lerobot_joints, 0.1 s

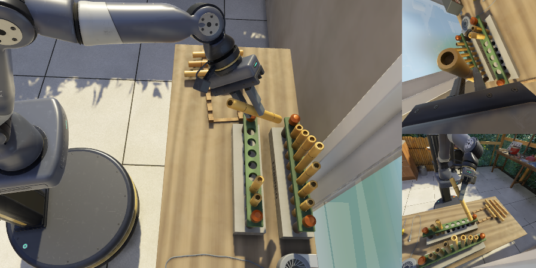R joints -2 38 59 141 -58 -48, 696 -98 302, 46 -51 -72, -72 26 -64, 21. Torso joints 478. Base. Camera 508 -436 903, 9 44 -89, 99 -15 3
{"j1.pos": -1.7, "j2.pos": 38.5, "j3.pos": 58.9, "j4.pos": 141.5, "j5.pos": -57.8, "j6.pos": -47.7, "grip.pos": 19, "t1.pos": 478.4, "forward.pos": 0.0, "left.pos": 0.0, "turn_left.pos": 0.0}

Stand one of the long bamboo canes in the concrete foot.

{"j1.pos": -0.6, "j2.pos": 40.4, "j3.pos": 54.9, "j4.pos": 141.6, "j5.pos": -61.9, "j6.pos": -59.1, "grip.pos": 0, "t1.pos": 478.5, "forward.pos": 0.1, "left.pos": 0.1, "turn_left.pos": 0.0}
